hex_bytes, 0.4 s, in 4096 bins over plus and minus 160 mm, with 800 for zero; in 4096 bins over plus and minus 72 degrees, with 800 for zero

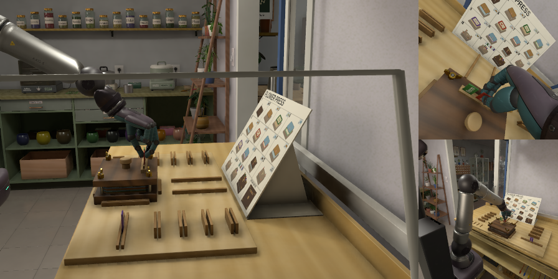R -180 305 1158, 8 100 0, 99 -8 13, 0, tips 14 40 124, 23 53 125, 6 53 125, -10 43 56, -22 41 51. Base. Camera 427, 0 23 97, 100 1 0

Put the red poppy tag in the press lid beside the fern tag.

800800800800800800E517FE7198368108BF81D7FE89982080480280F800800800800800800
